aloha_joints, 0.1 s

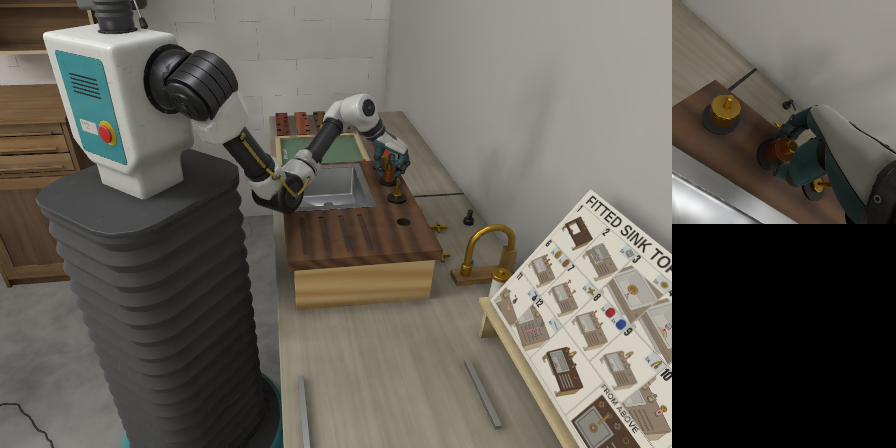R joints 26 3 90 -21 -89 40, 541 -316 185, 0 2 -100, 71 -70 -2, 28, tips 14 25 124, 24 69 125, 6 67 125, -10 41 58, -21 40 53. Torso joints 445. Base. Camera -581 -839 786, 72 45 -54, 53 -85 1
[0.454, 0.049, 1.575, -0.372, -1.546, 0.690, 0.29, 0.014, 0.025, 0.124, 0.024, 0.069, 0.125, 0.006, 0.067, 0.125, -0.010, 0.041, 0.058, -0.021, 0.040, 0.053, 0.445, 0.000, 0.000, 0.000]

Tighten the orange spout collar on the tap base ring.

[0.569, -0.026, 1.351, -0.629, -1.685, 1.119, 0.14, 0.017, 0.044, 0.118, 0.022, 0.059, 0.123, 0.006, 0.059, 0.122, -0.010, 0.041, 0.057, -0.021, 0.041, 0.051, 0.445, 0.000, 0.000, 0.001]
